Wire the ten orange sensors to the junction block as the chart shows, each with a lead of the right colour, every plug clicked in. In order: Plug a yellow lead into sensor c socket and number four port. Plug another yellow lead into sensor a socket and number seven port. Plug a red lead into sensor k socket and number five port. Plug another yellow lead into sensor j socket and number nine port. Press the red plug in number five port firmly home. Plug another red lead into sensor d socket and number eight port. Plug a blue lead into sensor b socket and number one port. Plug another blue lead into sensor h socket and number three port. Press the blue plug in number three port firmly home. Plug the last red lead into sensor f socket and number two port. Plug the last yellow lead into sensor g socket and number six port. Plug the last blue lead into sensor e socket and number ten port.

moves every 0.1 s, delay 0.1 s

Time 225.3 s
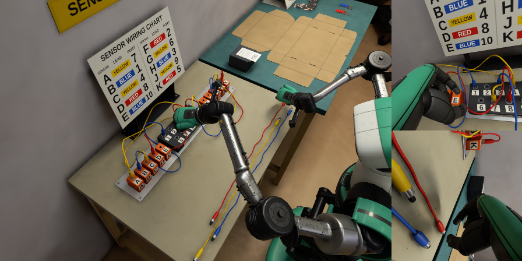C551 R605730484541568561417500556011t515528624i515565625m507544574r490540566l479539560e681676477 L487695415497593537599508490011t515471624i515435626m506456574r490460566l479461560e545672317

L484502532518494496500
L484503532518494496500
L484506532518495496500e500511521
L485512530517495496500e500513520
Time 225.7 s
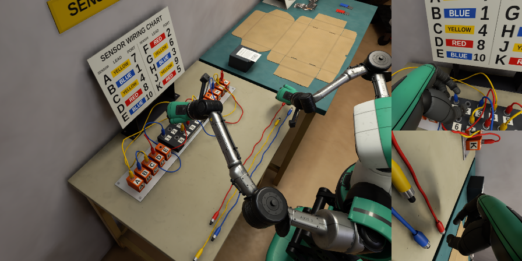C551 R606730484541568561417500556011t515528624i515565625m507544574r490540566l479539560e681676477 L481696429498581558600503499011t515471624i515435626m506456574r490460566l479461560e545677326

L489523522513496497500e499515511
L494533513508497498500e497517504
L498536505e497515497
L500532501
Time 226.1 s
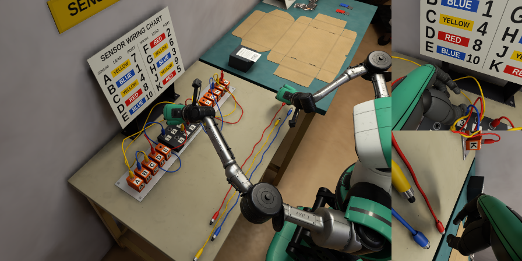C551 R605730484541568561417500556011t515528624i515565625m507544574r490540566l479539560e681676477 L478707436499573568600499503011t515471624i515435626m506456574r490460566l479461560e544683329

L500524499
L500518499
L500510499
hold
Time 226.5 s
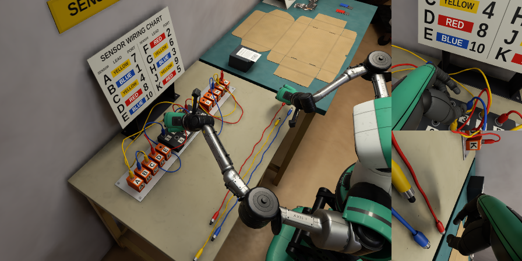C551 R605730484541568561417500556011t515528624i515565625m507544574r490540566l479539560e681676477 L478715436498573568600499503011t515471624i515435626m506456574r490460566l479461560e543686328

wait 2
L500499500
L500500501
L500504504
L500508508
L500511510
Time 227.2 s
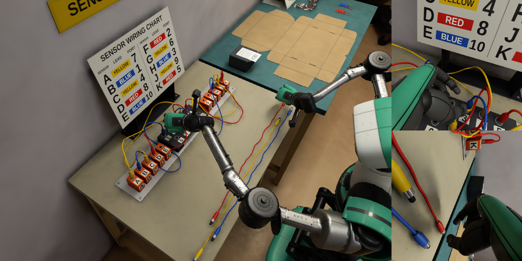C551 R606730484541568561417500556011t515528624i515565625m507544574r490540566l479539560e681676477 L478716437498573568600499503011t515471624i515435626m506456574r490460566l479461560e544687330

L500512511
L500512511
L500511511
L500510509
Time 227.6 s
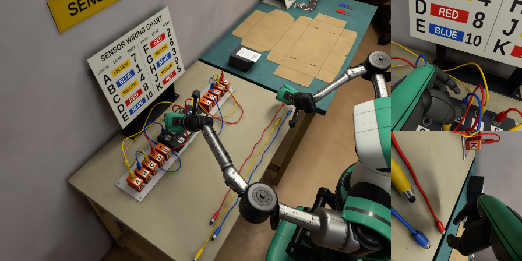C551 R606730484541568561417500556011t515528624i515565625m507544574r490540566l479539560e681676477 L478720441499573568600499503011t516471625i515435626m506456574r490460566l479461560e545689335

L500508506
L500504503
L500500501501500501500t499499500
hold
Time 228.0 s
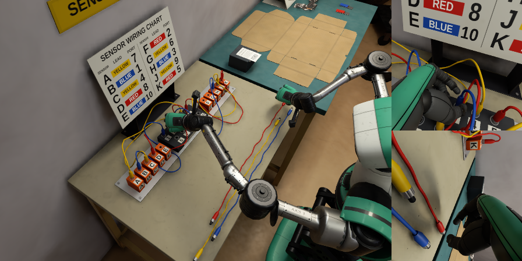C551 R605730484541568561417500556011t515528624i515565625m507544574r490540566l479539560e681676478 L477723444498573568600499503011t515471625i515435626m506456574r490460566l479461560e545691337

hold
hold
Lt500501500
L500499499
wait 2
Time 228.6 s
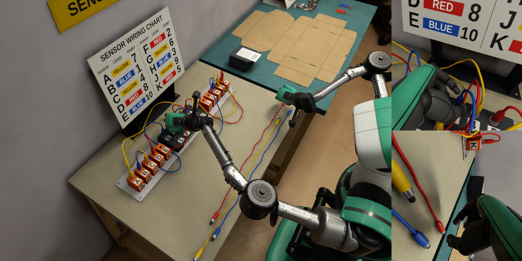C551 R606730484541568561417500556011t515528624i515565625m507544574r490540566l479539560e681676477 L478723444498573569600500503011t515471625i515435626m506456574r490460566l479461560e545691336

L500499500
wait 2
L499500500t500494500i500506500
L498501501
Lt500494500i501506500
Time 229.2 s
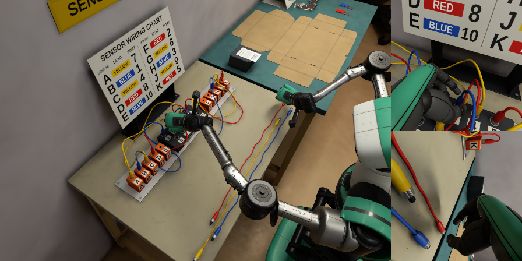C551 R606730484541568561417500556011t515528624i515565625m507544574r490540566l479539560e681676477 L477723444498573569600500503006t515469625i515439626m506456574r490460566l479461560e545691337

Lt500493500i501506500
Lt500493499i500503500
Lt500491499i500501499
L500501500t500489497i501510497l500500499
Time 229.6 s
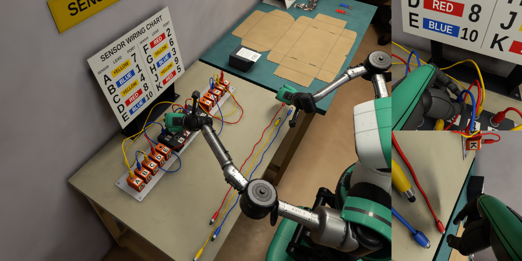C551 R606730484541568561417500556011t515528624i515565625m507544574r490540566l479539560e681676477 L477723444498573569600500503003t515467626i516441626m506456574r490460566l479461560e545691337

L500502500t501482494i503518494m500500497r500500497l500500498
Lt502474489i505526489l500500497
L500503500t502473488i505527488m500500497r500500497l501500497
L500503501i505526488m500500497r500500497
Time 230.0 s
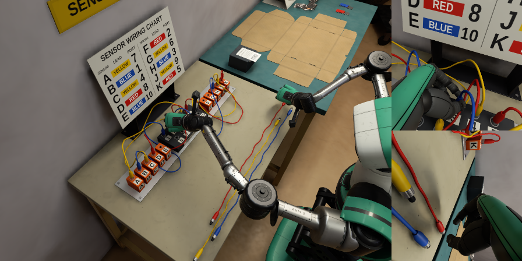C551 R606730484541568561417500556011t515528624i515565625m507544574r490540566l479539560e681676477 L477723444498573569600500503000t516464625i516444626m506456571r490460563l479461557e545691337

L500504501t502474489m500500497r500500497l501499498
L500505501m500500497r500500497l500500498
hold
Lm500500497r500500497l500500498
hold
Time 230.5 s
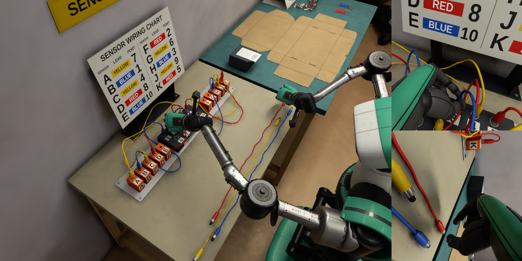C551 R606730484541568561417500556011t515528624i515565625m507544574r490540566l479539560e681676477 L477723444498572569600500503000t516464625i516444626m506456566r491460559l479461553e545691337

hold
L500506500t503469486i506530485m500500497r499499499l500499498
L501506499t503468485i506531484
Lt503467485m500499498r500499499l500499499
L501507500r500499499l500499499
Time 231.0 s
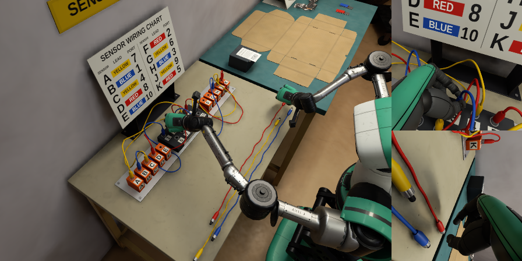C551 R606730484541568561417500556011t515528624i515565625m507544574r490540566l479539560e681676477 L477723444498572569600500503000t516464625i516444626m507456563r490459557l478459551e545691336

Li506531483
hold
L500507500r500498499
hold
L500506500
L500504501
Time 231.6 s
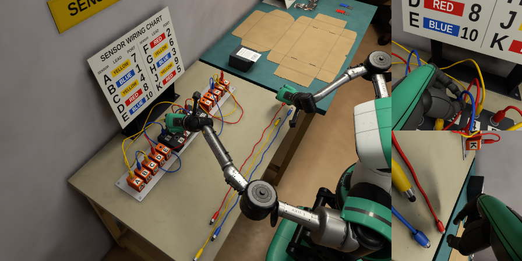C551 R606730484541568561417500556011t515528624i515565625m507544574r490540566l479539560e681676477 L477723444498572569600500503000t516464625i517444626m507455563r490457556l478459551e545691336

L499500501
L499498501
L499497501
hold
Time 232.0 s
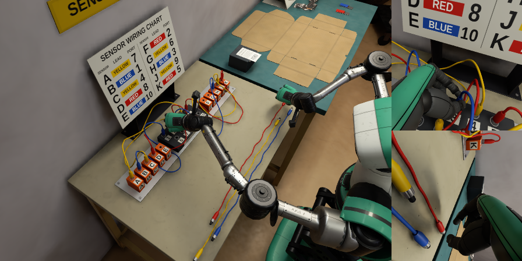C551 R606730484541568561417500556011t515528624i515565625m507544574r490540566l479539560e681676477 L477723444498573568600500503000t515464625i516445626m507455563r490457556l478459551e545691337

hold
hold
R501500500 L500499500t503470487i505528486m500500501r500501501l500500501
L500500500t502484494i503514494m500499503r500502503l501502502
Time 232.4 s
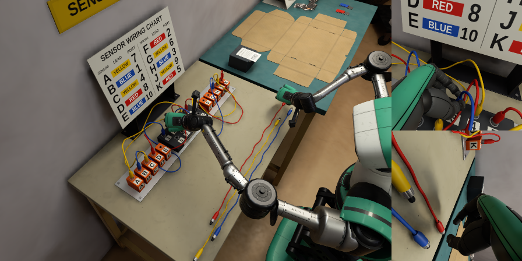C551 R606730484541568561417500556011t515528624i515565625m507544574r490540566l479539560e681676477 L477723444498573568600500503000t515464625i516445626m507455563r490457556l478459551e545691337

Lt500500499i499497499m500503507r500501505l501502505
Lt500506500i498491500m500503508r500502506l501502507
Lt500507500i498490500r500501504
L500498498t500506499
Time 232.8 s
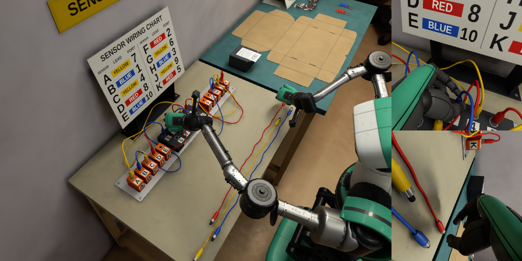C551 R606730484541568561417500556011t515528624i515565625m507544574r490540566l479539560e681676477 L477723444498573569600500503007t515469625i515437625m507458572r490459562l479461558e545691337

L500492492t500505499i500498500m500499502r500500502l500500502e497493493
L501484486t500502500e496489484
L501473480t500499500r500500502e495485479
L501464477m500499501r500500502
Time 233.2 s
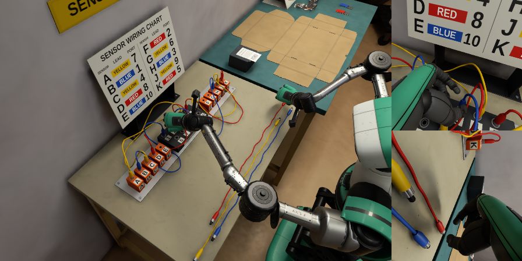C551 R606730484541568561417500556011t515528624i515565625m507544574r490540566l479539560e681676477 L477719441498573569600500503013t515474624i515434625m507457573r490459564l479461560e545689334

L501454479499500500500t500498500
L503451481498501500500
L508461477492503502500
L512477470486504504500
